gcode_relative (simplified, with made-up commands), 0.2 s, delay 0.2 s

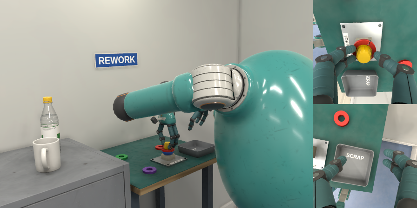R 470 -200 923, 43 2 -90, 23 -97 8, 76, tips 0 -47 145, 12 46 147, -12 46 147. L 459 -2 877, 0 -1 -100, 100 -8 0, 36, tips 0 27 145, 12 -26 147, -12 -26 147. Base. Camera -424 854 1264, 73 -66 -17, -67 -74 -3

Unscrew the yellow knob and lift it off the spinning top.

T2 G91 G1 X0.1 Y-0.4 Z0.0 A0.1 B-0.2 C-22.4 S36.0
